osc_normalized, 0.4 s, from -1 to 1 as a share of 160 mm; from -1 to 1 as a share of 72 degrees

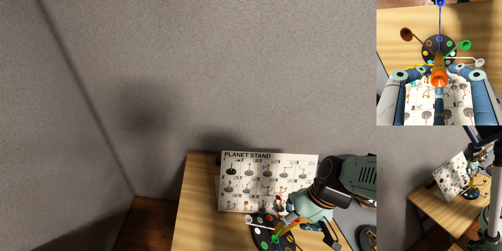R 271 -105 207, 0 0 -100, 56 83 0, 42, tips 0 -29 147, 25 14 147, -25 14 147. Base. Camera 58 221 733, 79 10 -61, 12 -99 0

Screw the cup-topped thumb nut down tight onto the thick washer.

[0.000, 0.000, 0.000, 0.002, 0.000, 0.693, 0.41, 0.000, 0.000, 0.000, 0.000, 0.000, 0.000, 0.000, 0.000, 0.000, 0.000, 0.000, 0.000]
